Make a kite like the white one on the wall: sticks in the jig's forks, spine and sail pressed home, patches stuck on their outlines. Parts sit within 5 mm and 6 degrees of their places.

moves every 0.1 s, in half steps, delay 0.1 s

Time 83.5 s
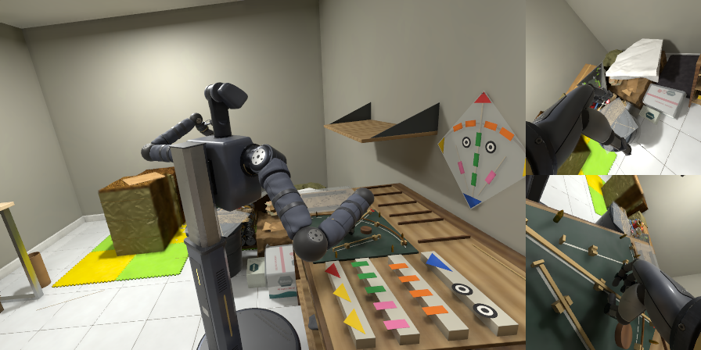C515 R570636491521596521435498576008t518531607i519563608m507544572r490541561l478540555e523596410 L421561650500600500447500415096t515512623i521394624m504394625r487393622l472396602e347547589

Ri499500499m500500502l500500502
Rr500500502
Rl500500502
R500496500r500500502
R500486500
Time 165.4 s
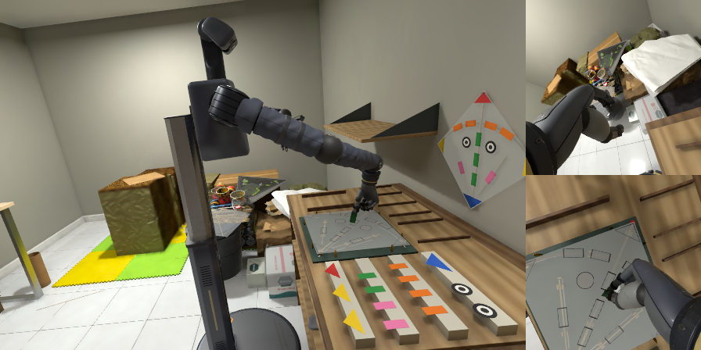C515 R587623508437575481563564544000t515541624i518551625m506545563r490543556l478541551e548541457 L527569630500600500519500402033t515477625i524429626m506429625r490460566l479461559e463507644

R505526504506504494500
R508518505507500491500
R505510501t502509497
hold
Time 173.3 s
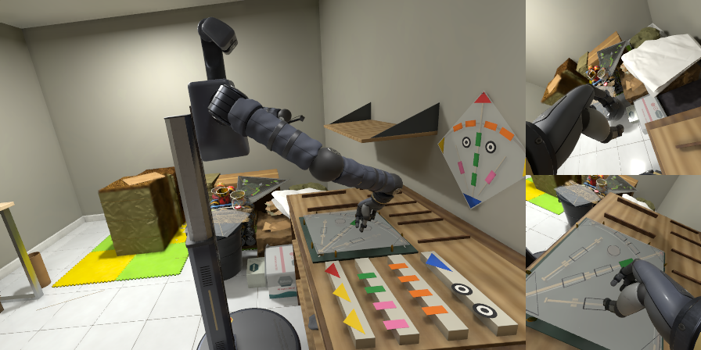C515 R581625477468593483492515599016t515526624i515569625m506544574r490541566l479539559e540544424 L527569630500600500519500402033t515477625i524429626m506429625r490460566l479461559e463507644

R458500402480422493500
R457498400482422490500
R456498398484422489500
R455500396487422487500
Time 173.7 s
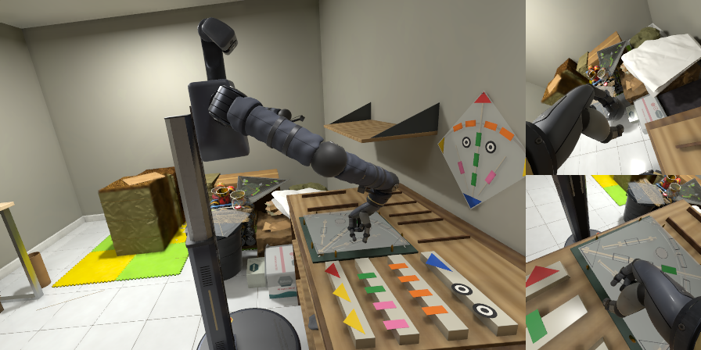C515 R573625455491590458441529576016t515526624i515569625m506544574r490541566l479539559e540539416 L527569630500600500519500402033t515477625i524429626m506429625r490460566l479461559e463507644

R455500396489422486500
R454500397491424484500e459458422
R458504404494428485500
R465516416495438487500
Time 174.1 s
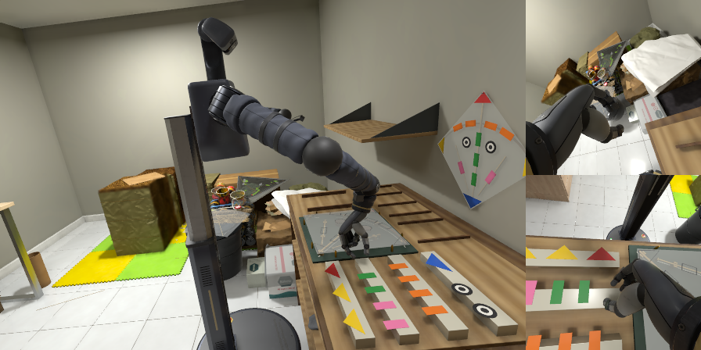C515 R564624433527586456414542530016t515526624i515569625m506544574r490541566l479539559e532532400 L527569630500600500519500402033t515477625i524429626m506429625r490460566l479461559e463507644

R474528441495456491500
R488534472497480495500
R502532492
R513522502500500500500
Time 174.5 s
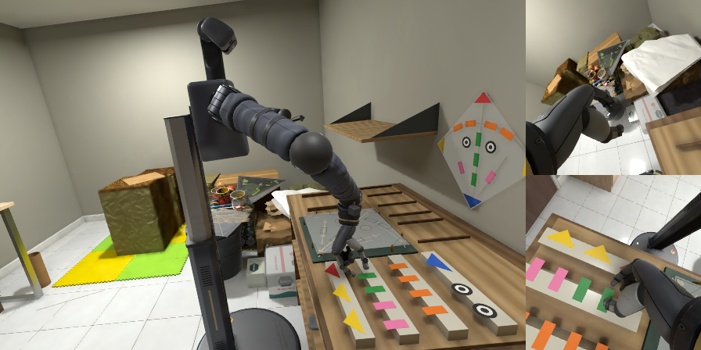C515 R560629420546582466413549499016t515526624i515569625m506544574r490541566l479539559e525529392 L527569630500600500519500402033t515477625i524429626m506429625r490460566l479461559e463507644

R515510503
hold
hold
R499500498
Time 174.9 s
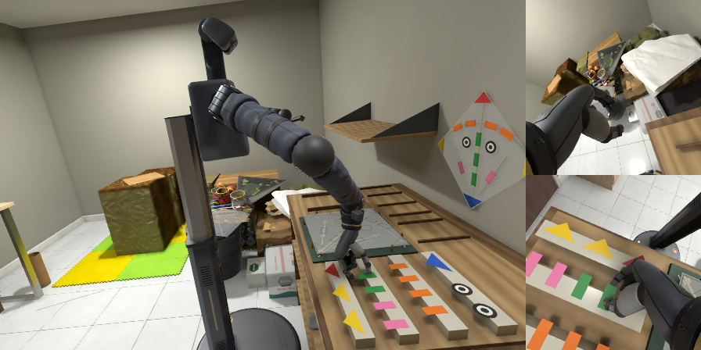C515 R562632420546582466413549499016t515526624i515569625m506544574r490541566l479539559e526531394 L527569630500600500519500402033t515477625i524429626m506429625r490460566l479461559e463507644

hold
Rt500505500i500496500
R499498498
Ri500496500
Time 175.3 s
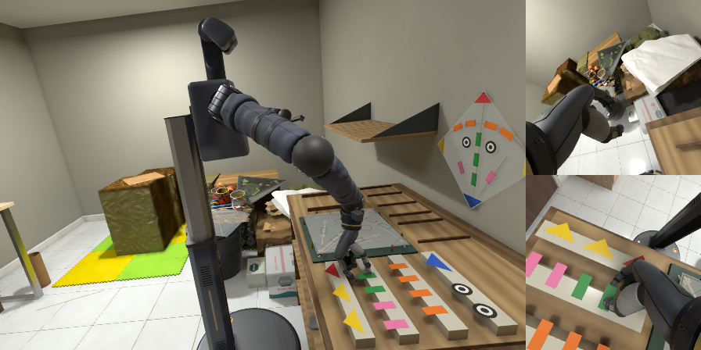C515 R562632420546582466413549499013t515528624i515567625m506544574r490541566l479539559e526531394 L527569630500600500519500402033t515477625i524429626m506429625r490460566l479461559e463507644

R499496498t500504500i500496500
R500494500t500504500i500496500
R500494500t500504500i500496500
R501494502t499504500i500495500
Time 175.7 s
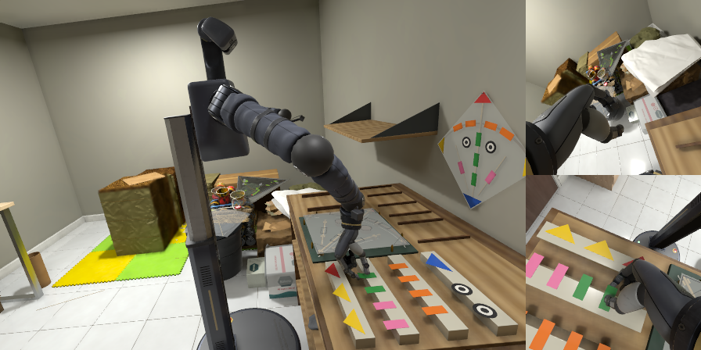C515 R562631420546582466413549499005t515533624i515563625m506544574r490541566l479539559e526530393 L527569630500600500519500402033t515477625i524429626m506429625r490460566l479461559e463507644

Rt499504500i500495500
R500496500t500504500i501495500
R499496498t500504500i500495500
R500496500t500504500i500495500
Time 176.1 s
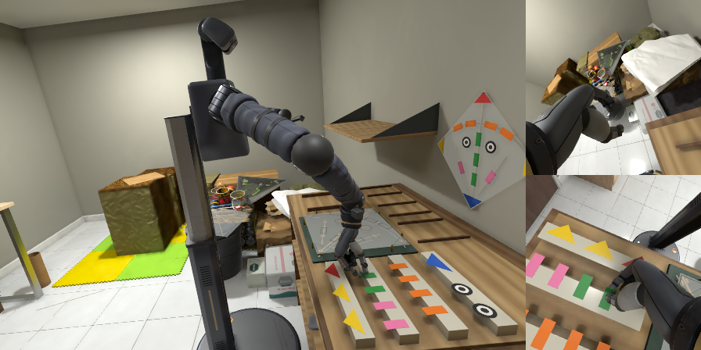C515 R562630420546582466413549499000t515538624i516557626m506544574r490541566l479539559e526530393 L527569630500600500519500402033t515477625i524429626m506429625r490460566l479461559e463507644

R500496500t500504500i501495500
Rt500501499i500497499
Rt501506498i501493498m500500499r500500499l500500499
R502498499t501509496i502491496m500500497r500500497l501500497
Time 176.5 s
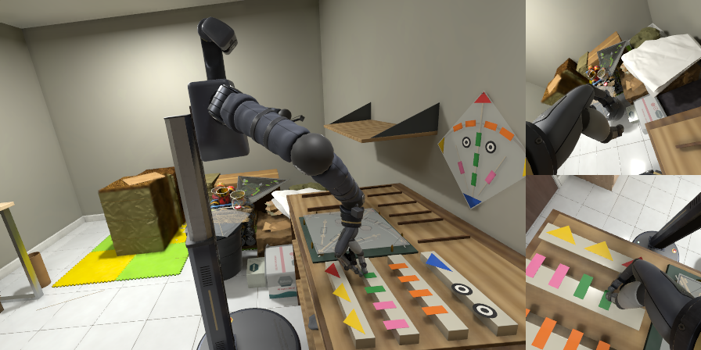C515 R562630420546582466413549499000t515540624i516553626m506544574r490541565l479539559e526530393 L527569630500600500519500402033t515477625i524429626m506429625r490460566l479461559e463507644

R504490500t501509497
R507478500m500500497r500500497l501501497
R507466500i501492497m500500497r500500497l501501497
R508462514501512497500m500500497
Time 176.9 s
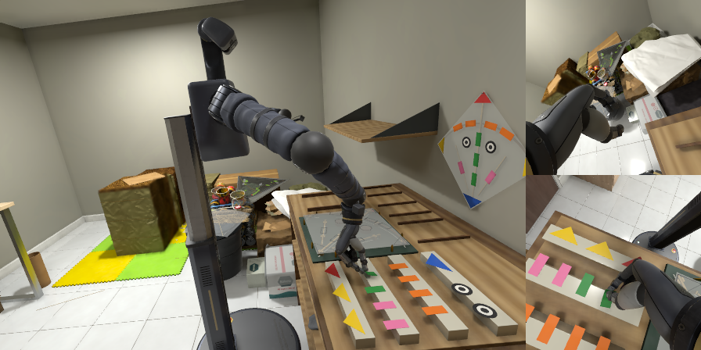C515 R563627420546582466413549499000t515542623i517553625m506544571r490541562l479539556e526529392 L527569630500600500519500402033t515477625i524429626m506429625r490460566l479461559e463507644

R511464542502536492500m500500497r500500497l500500498
R514474571505560488500m500500497l500500498
R516488590503578485500m500500497r500501497l500500498
R517500599502586483500e536530553
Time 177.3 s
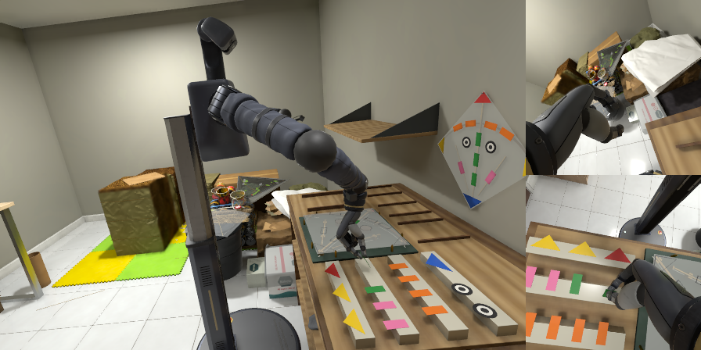C515 R565620430539580454420554527000t515542623i517553625m506544567r490541559l479540553e528528394 L527569630500600500519500402033t515477625i524429626m506429625r490460566l479461559e463507644

R516502602500588484500m500500497l500501499e536530558
R518500598498590485500r499501498
R516500595497592488500
R518502594498592492500m500501499r499501499l500501499
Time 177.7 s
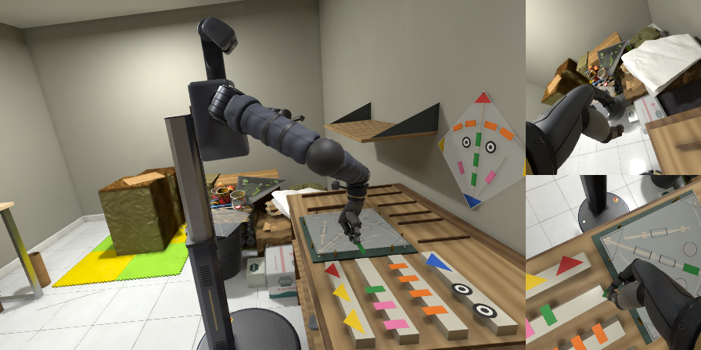C515 R568620451510576436459562567000t515542624i517553625m506544564r490542557l479541552e535535406 L527569630500600500519500402033t515477625i524429626m506429625r490460566l479461559e463507644

R519500591499590494500
R519500588498590497500
R518500587499592498500e514518552
R517500585502592499500e513514546
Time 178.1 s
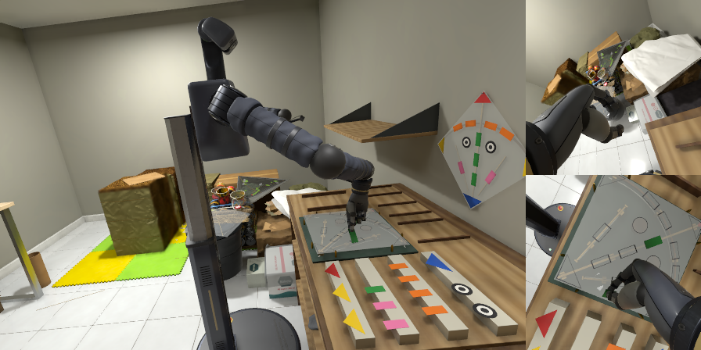C515 R570620470470575441511564576000t515542623i517553625m506545563r490542556l478542551e540541419 L527569630500600500519500402033t515477625i524429626m506429625r490460566l479461559e463507644

R517500585502590499500
R516504579500586500500
R513512569499578498500
R509520550501558497500
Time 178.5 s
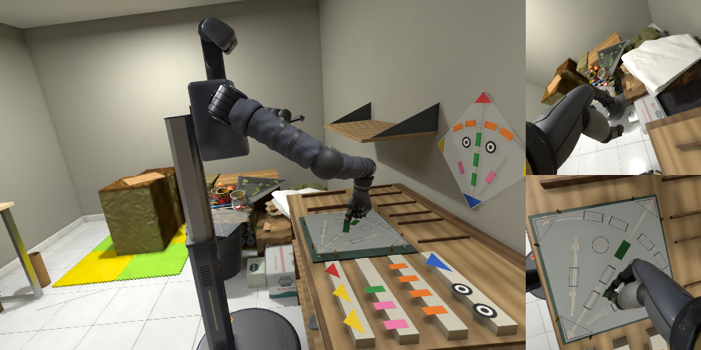C515 R573621489441575471555564554000t515542623i517553625m506545563r490542556l478542551e541545428 L527569630500600500519500402033t515477625i524429626m506429625r490460566l479461559e463507644

R505530527502530499500
R503532510503508498500
R506524506505500492500
R506514506507500491500
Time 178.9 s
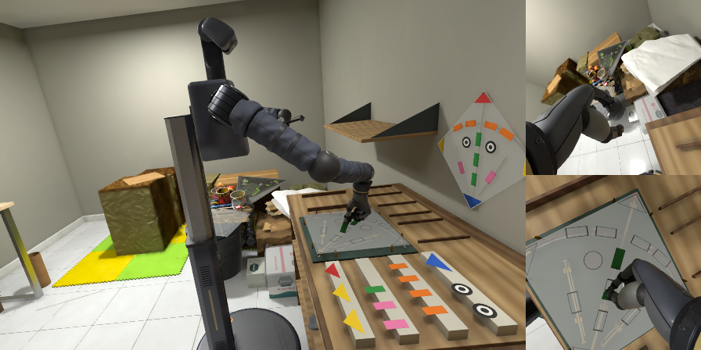C515 R574627495438577485566561543000t515542623i517553625m506545563r490542556l478542551e540549433 L527569630500600500519500402033t515477625i524429626m506429625r490460566l479461559e463507644

hold
R502502499
hold
hold
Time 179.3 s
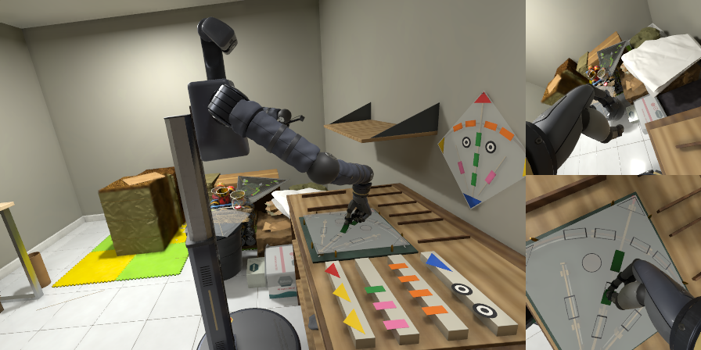C515 R575628495440579487567559544000t515542623i517553625m506545563r490542556l478542551e539550432 L527569630500600500519500402033t515477625i524429626m506429625r490460566l479461559e463507644

R501504502509498492500t501505499i501493498r500501500
R501510502518498483500t501504499i501494498m500500501r500500501l500500501
R498510497522498478500t500502500i500496499m500499502r500500502l500499502
R494506494525500476500m500499503r500499503l501499503
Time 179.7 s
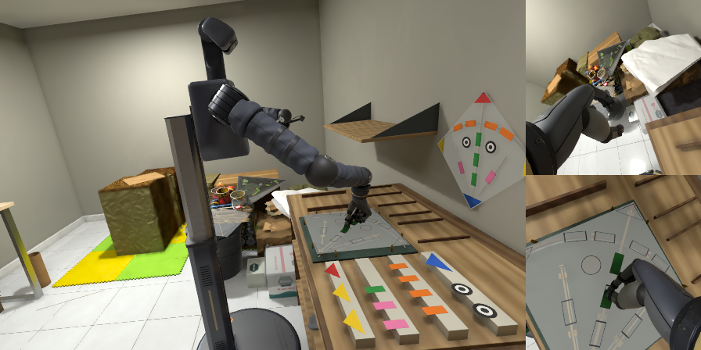C515 R575630496448585494572547551000t515541624i517553625m506545564r490542557l478541552e536551427 L527569631500600500519500402033t515477625i524429626m506429625r490460566l479461559e463507644

R493504492527500475500t501502499i500497499m500499504r500499503l501499503
R493502492529500474500t501501499m500500504r500499503
R493502492533500469500i500498499m500500503r500499503l500499502e457506442
R493502492535500465500m500500503l500499502
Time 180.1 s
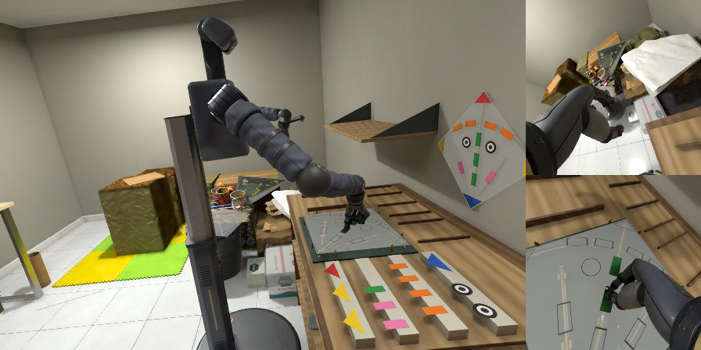C515 R575631495467593513579520558000t515540624i516553625m506544568r490541561l478540555e527553414 L527569630500600500519500402033t515477625i524429626m506429625r490460566l479461559e463507644

R490506492536500467500
R490508492533500469500t500501500i500499500m500500502r500500501l501500501
R494506494521500481500r500500501l501500501
R498506497m500500501
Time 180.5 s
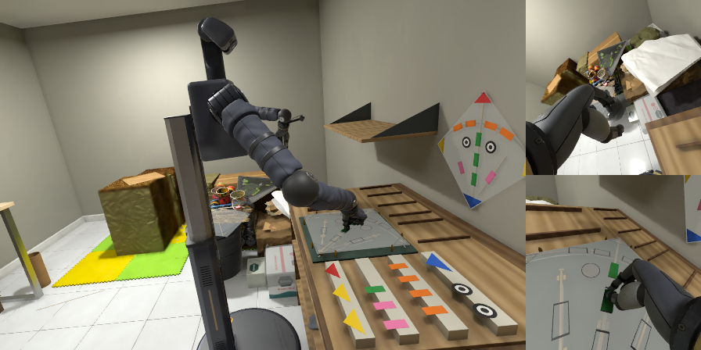C515 R574631495486593533580491559000t515541624i516553626m506544571r490541562l479539556e519554407 L527569630500600500519500402033t515477625i524429626m506429625r490460566l479461559e463507644

Rr500500501
Rm500500501l500500501
hold
hold
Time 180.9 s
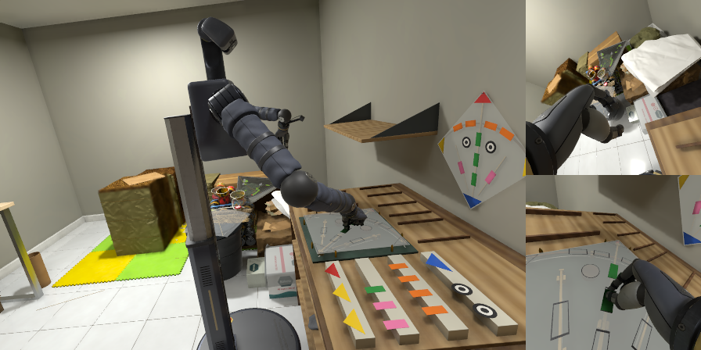C515 R574631495487593535580489559000t515540624i516553626m506544572r490541563l479539558e518554406 L527569630500600500519500402033t515477625i524429626m506429625r490460566l479461559e463507644

R501506502i500499500
R502506503t500499500i500499500
R505506504t500498500i500501500
R508506505t500497500i500503500
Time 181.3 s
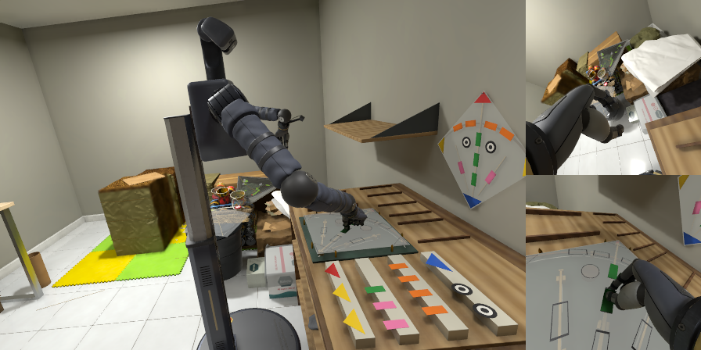C515 R574631495487593535580489559000t516540624i516553626m506544572r490541564l478539558e519554407 L527569630500600500519500402033t515477625i524429626m506429625r490460566l479461559e463507644

R509506507t500496500i500505500
R511504507t499491500i498511499
R514504508t498483501i498517499m500500501r500500501l500500501
R515502510t498480501i498519499m500500502r500500502
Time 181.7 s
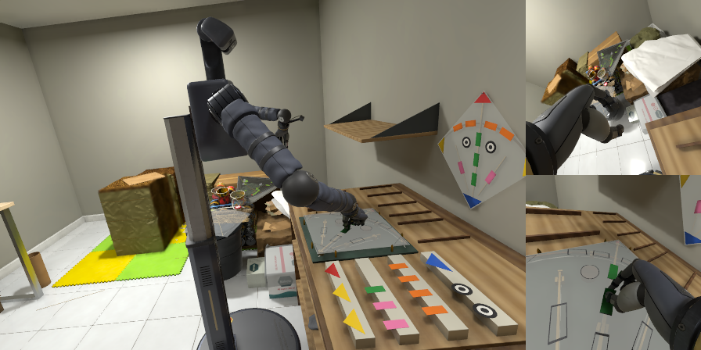C515 R576632496486593534580490559000t517537623i516558625m506544572r490541564l478539558e520554408 L527569630500600500519500402033t515477625i524429626m506429625r490460566l479461559e463507644

Rt497483500i499509500
R500506500t497486500i500500501l501500501
Ri500496501r500499501
Rt497491501
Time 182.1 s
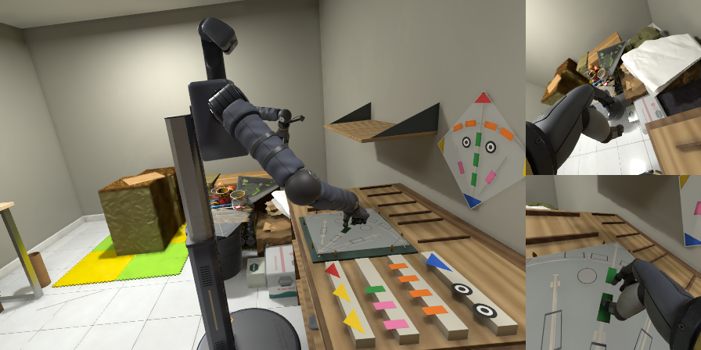C515 R578631497487593535580489559020t516522623i515571625m506544574r490541565l479539559e521554409 L527569631500600500519500402033t515477625i524429626m506429625r490460566l479461559e463507644

hold
Rt497494502
Rt497496502
Rt497497502
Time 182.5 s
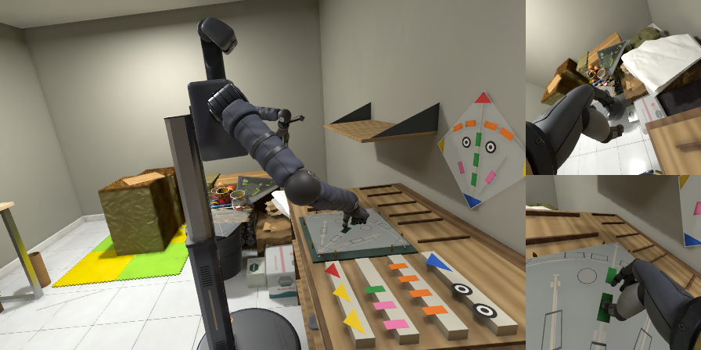C515 R578631497487593535580489559021t515520624i515569625m506544574r490540566l479539559e521554409 L527569630500600500519500402033t515477625i524429626m506429625r490460566l479461559e463507644

Rt497498501
R496506498t497498501
R495502496t497498500
R489498490t497498500
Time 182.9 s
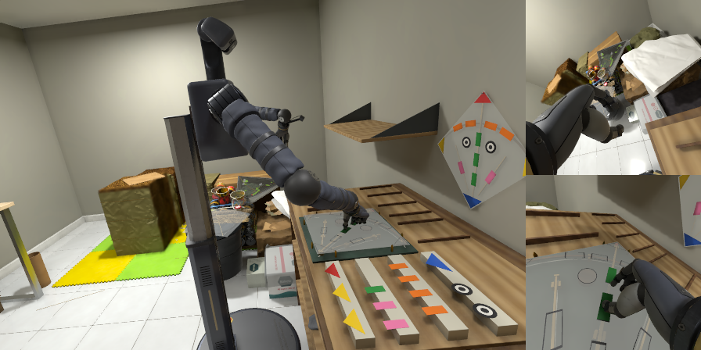C515 R577631497487593534580490559020t515521625i515569625m506544574r490540566l479539559e521554408 L527569630500600500519500402033t515477625i524429626m506429625r490460566l479461559e463507644

R482496481t498499500
R479500480t499501500
R488506488t502505500
R496510498t502505499
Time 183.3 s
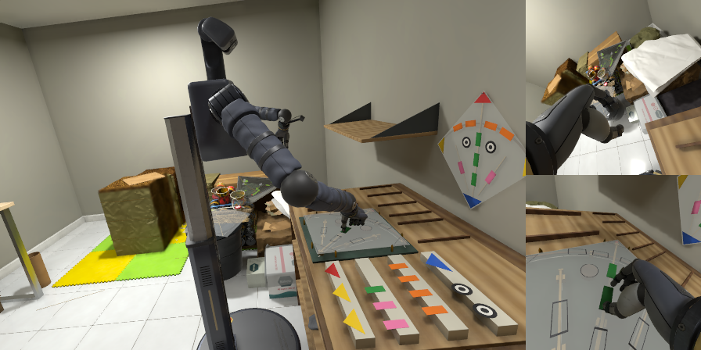C515 R574630493486593534580490559020t513521625i515569625m506544574r490540566l479539559e518553405 L527569630500600500519500402033t515477625i524429626m506429625r490460566l479461559e463507644

Rt502504499
R502504503t501503499
R504496507
R515492517t500502500
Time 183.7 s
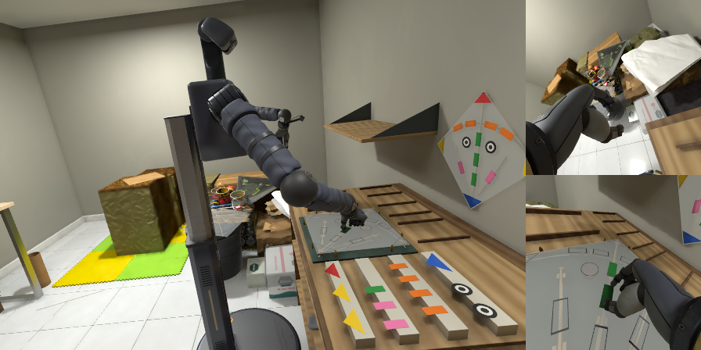C515 R574631494486593534580490559015t516526624i515569625m506544574r490540566l479539559e518554405 L527569630500600500519500402033t515477625i524429626m506429625r490460566l479461559e463507644

R530494531t499500500
R534500534
R522508522
R509510507
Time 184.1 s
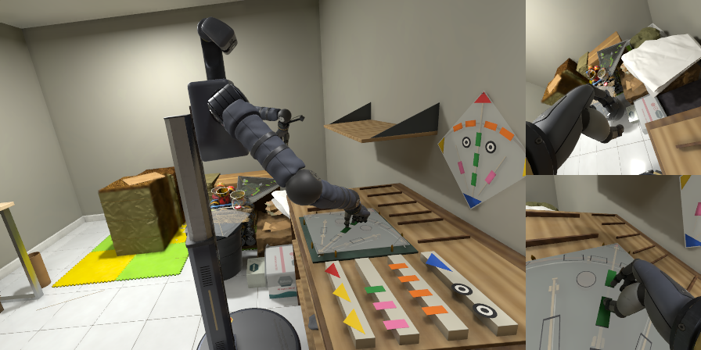C515 R579630499486593534580490559015t515526624i515569625m506544574r490540566l479539559e522555410 L527569630500600500519500402033t515477625i524429626m506429625r490460566l479461559e463507644

R500506500
hold
hold
Rt499499501
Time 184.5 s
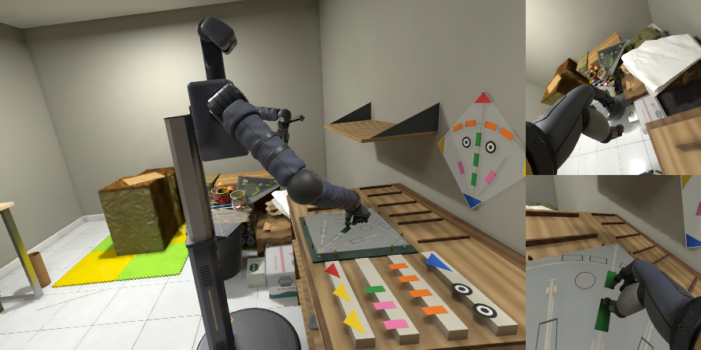C515 R580631499486593534580490559015t516527624i515569625m506544574r490540566l479539559e523555412 L527569630500600500519500402033t515477625i524429626m506429625r490460566l479461559e463507644

R498494497498498501500t499498501
R497476490497494502500
R497466476490482506500
R495474452479462512500e529462485
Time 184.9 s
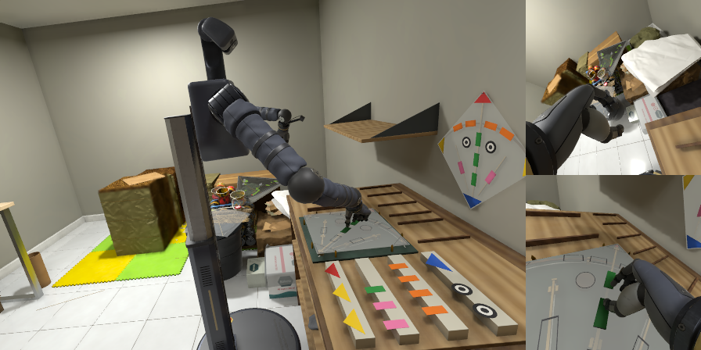C515 R579627497482594530576494564016t515525625i515569625m506544574r490540566l479539559e525551409 L527569630500600500519500402033t515477625i524429626m506429625r490460566l479461559e463507644

R491488433472446516500e530468499
R487494422467434519500t500501500
R483496412463424520500
R478498404460418519500
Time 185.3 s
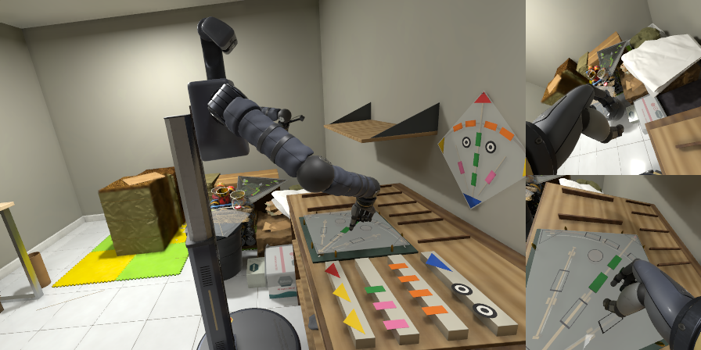C515 R576626482466594501546516587016t515525625i515569625m506544574r490540566l479539559e530546409 L527569630500600500519500402033t515477625i524429626m506429625r490460566l479461559e463507644

R475498399460414512500
R474498392465412504500
R471498392470412501500
R469498388478414499500e499472470
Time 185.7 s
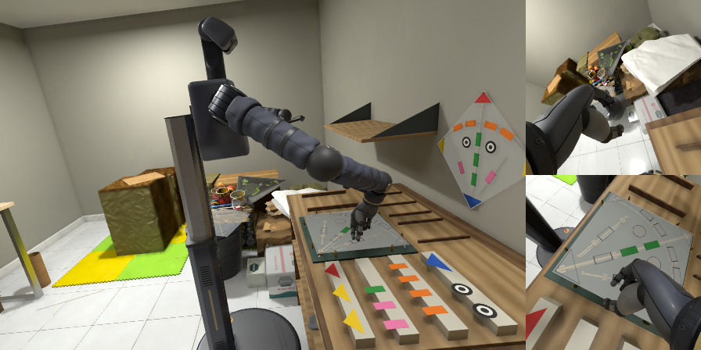C515 R571625456478585453480544588015t515526625i515569625m506544574r490540566l479539559e536540411 L527569631500600500519500402033t515477625i524429626m506429625r490460566l479461559e463507644

R469500388487414498500e487470454
R470500386493412500500e476468444
R470498386496412500500
R469498384498414501500
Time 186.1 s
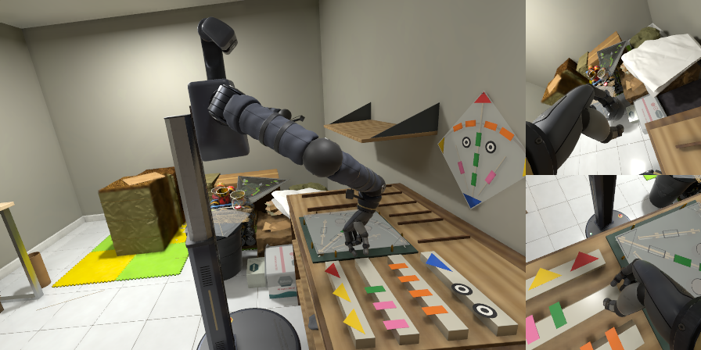C515 R566625435509582444437549561015t515526625i515569625m506544574r490540566l479539559e533535403 L527569630500600500519500402033t515477625i524429626m506429625r490460566l479461559e463507644

R469498384500414500500
R472504389500418500500
R474512401498426501500
R484524433498450501500
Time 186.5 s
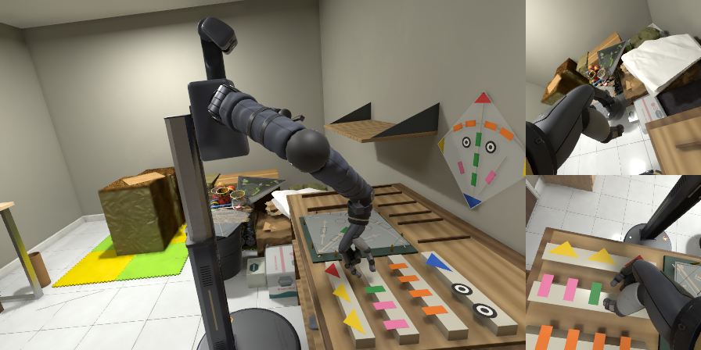C515 R561625411540582459414549514015t515526625i515569625m506544574r490540566l479539559e523527389 L527569630500600500519500402033t515477625i524429626m506429625r490460566l479461559e463507644

R494536471501478502500
R506534494
R514524501
R513512502
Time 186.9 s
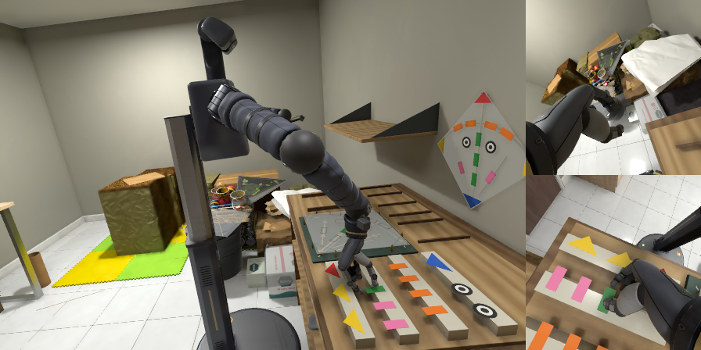C515 R561631405546582466413549499015t515526625i515569625m506544574r490540566l479539559e519526387 L527569630500600500519500402033t515477625i524429626m506429625r490460566l479461559e463507644

hold
hold
hold
R500498500t500503500i500498500
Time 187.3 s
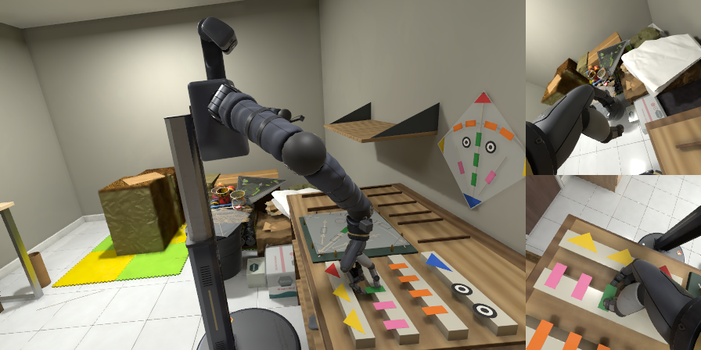C515 R562632405546582466413548500015t515526625i515569625m506544574r490540566l479539559e520528388 L527569630500600500519500402033t515477625i524429626m506429625r490460566l479461559e463507644

R500496500t500506500i500495500
R500496500t500506500i500495500
R500494500t500506500i500494500
R499494498t500505500i501494500
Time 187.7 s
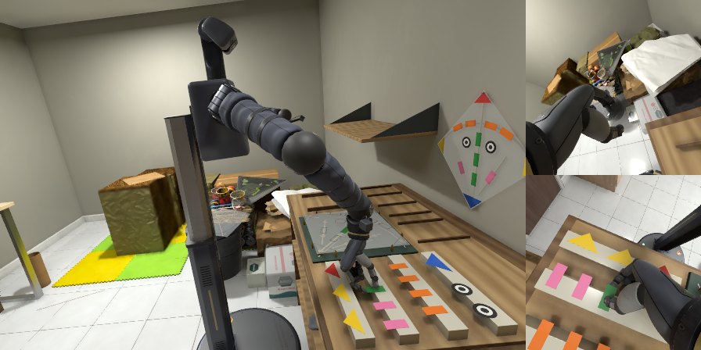C515 R562632405546582466413548500008t515531625i515564626m506544574r490540566l479539559e520527388 L527569630500600500519500402033t515477625i524429626m506429625r490460566l479461559e463507644

R499494498t500505500i501494500
R500494500t500506500i501494500
Rt500506500i501494500
R500496500t500506500i501494500
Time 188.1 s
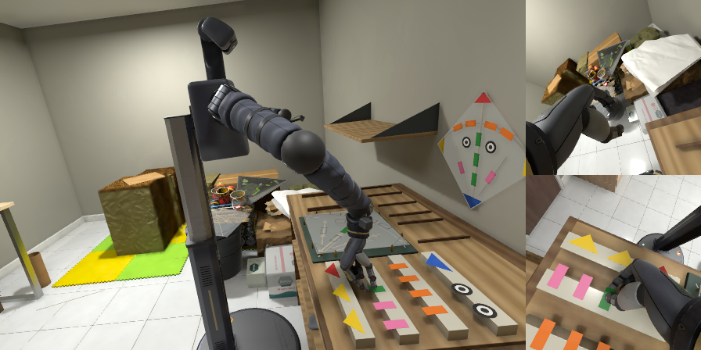C515 R562630405546582466413548500000t515539625i516556626m506544574r490540566l479539559e520527387 L527569630500600500519500402033t515477625i524429626m506429625r490460566l479461559e463507644

R500496500t500504499i500495499
R500496500t500506498i500494498r500500499
Rt501510496i502491496m500500497r500500497l500500497
Ri502491497
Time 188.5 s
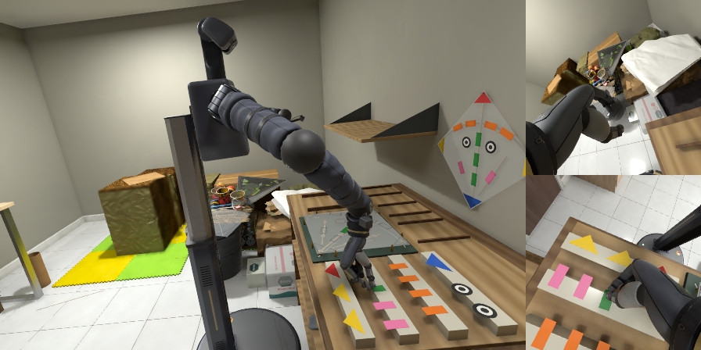C515 R562630405546582466413548500000t515541624i516553626m506544573r490540565l479539559e520526387 L527569630500600500519500402033t515477625i524429626m506429625r490460566l479461559e463507644

R500498500m500500497r500500497l501500497
R502492499m500500497r500500497l501501498
R504482500m500500497r500500497l501501498
R507472500m500500497r500500497l500500498
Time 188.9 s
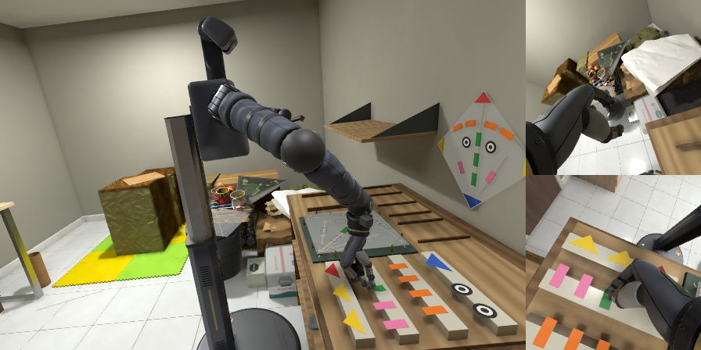C515 R562629405546582466413548500000t515542624i517553626m506544569r490540562l479540556e520526387 L527569630500600500519500402033t515477625i524429626m506429625r490460566l479461559e463507644

R506464506m500500497r500500497l500500498
R502462531499498498500
R498468559497496499500m500500497r500501498l500501498
R494482585498494501500e530510524
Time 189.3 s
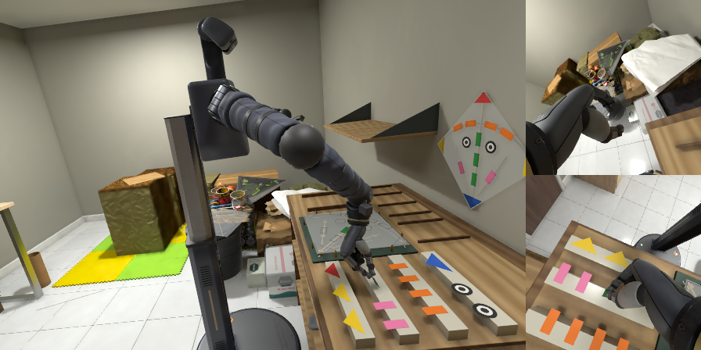C515 R563621411547582466413549498000t515542624i517553626m506544566r490540559l479540553e520524386 L527569630500600500519500402033t515477625i524429626m506429625r490460566l479461559e463507644

R490494601500492500500e537522536
R489500608500488500500m500501498r500501499l500501499e540528544
R487502608500484500500e540530548
R486502606502480499500
